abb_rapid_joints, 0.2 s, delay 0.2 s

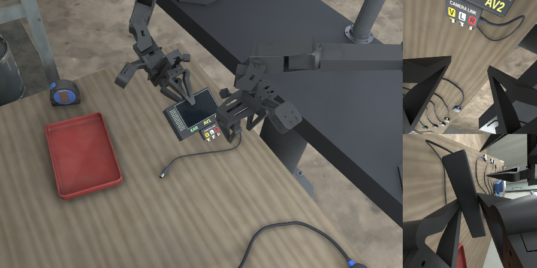R joints 35 35 84 75 51 -13, 442 -13 131, -6 88 -48, 1 48 88, 24. L joints 48 28 75 -6 77 144, 398 120 126, 8 6 -99, -99 -8 -8, 58. Camera 827 459 827, -41 -44 -80, -79 61 6
T_ROB_R: MoveAbsJ [35.2,34.7,84.2,75.2,50.8,-12.9], vmax, fine, tool0;
T_ROB_R: g_MoveTo 24.5;
T_ROB_L: MoveAbsJ [48.3,28.0,75.1,-5.9,76.7,144.2], vmax, fine, tool0;
T_ROB_L: g_MoveTo 58.2;

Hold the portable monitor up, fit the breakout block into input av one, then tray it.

T_ROB_R: MoveAbsJ [28.8,34.7,78.6,66.8,51.8,-4.2], vmax, fine, tool0;
T_ROB_R: g_MoveTo 14.4;
T_ROB_L: MoveAbsJ [48.3,16.4,88.8,-6.2,74.0,144.6], vmax, fine, tool0;
T_ROB_L: g_MoveTo 58.0;
